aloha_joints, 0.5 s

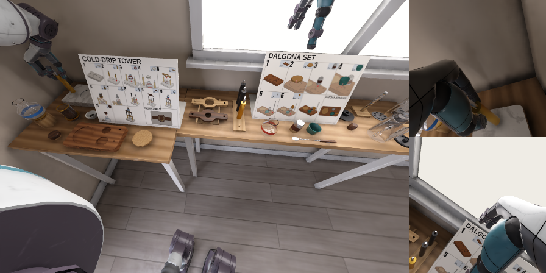R joints 118 38 -61 103 68 -88 40, 782 -78 382, -1 1 -100, 94 34 0, 119, tips 21 -14 152, 30 130 154, 6 130 155. L joints -17 110 17 61 82 -79 111, 560 961 134, 0 0 -100, 55 -83 0, 10, tips 21 -37 153, 23 -79 154, 9 -54 93. Torso joints 374. Base. Camera 222 25 550, 52 19 -83, 35 -94 0
[-0.300, 1.914, 0.292, 1.068, 1.437, -1.373, 1.937, 0.08, 0.021, -0.037, 0.153, 0.023, -0.079, 0.154, 0.009, -0.054, 0.093, 2.053, 0.662, -1.065, 1.794, 1.192, -1.543, 0.692, 1.00, 0.021, -0.014, 0.152, 0.030, 0.130, 0.154, 0.006, 0.130, 0.155, 0.374, 0.000, 0.000, 0.000]

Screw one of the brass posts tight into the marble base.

[0.039, 1.538, 0.425, 1.291, 0.953, -1.233, 1.268, 0.00, 0.024, -0.065, 0.144, 0.028, -0.053, 0.146, 0.009, -0.054, 0.089, 2.053, 0.662, -1.065, 1.794, 1.192, -1.544, 0.691, 1.00, 0.021, -0.014, 0.152, 0.030, 0.130, 0.154, 0.006, 0.130, 0.155, 0.373, 0.000, 0.000, 0.000]
